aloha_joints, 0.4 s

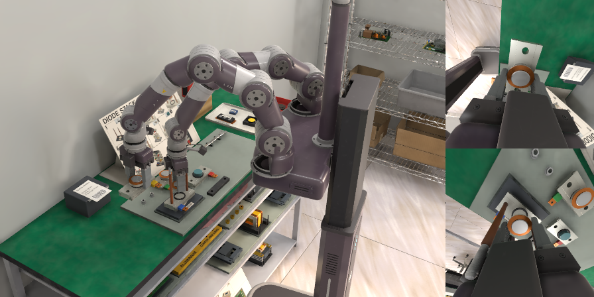R joints -43 55 18 72 0 36 1, 413 137 109, 0 0 -100, 66 -75 0, 49. L joints 22 21 28 88 0 44 58, 441 344 258, 0 0 -100, 98 -17 0, 51. Torso joints 834. Base. Camera -354 1568 1324, 32 -77 -55, -92 -39 0
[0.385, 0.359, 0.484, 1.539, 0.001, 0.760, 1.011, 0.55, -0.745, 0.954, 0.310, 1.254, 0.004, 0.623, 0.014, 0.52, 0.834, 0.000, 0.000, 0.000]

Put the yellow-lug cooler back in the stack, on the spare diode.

[0.384, 0.355, 0.483, 1.541, -0.001, 0.761, 1.013, 0.44, -0.745, 1.031, 0.322, 1.208, 0.004, 0.573, 0.014, 0.41, 0.834, 0.000, 0.000, 0.000]
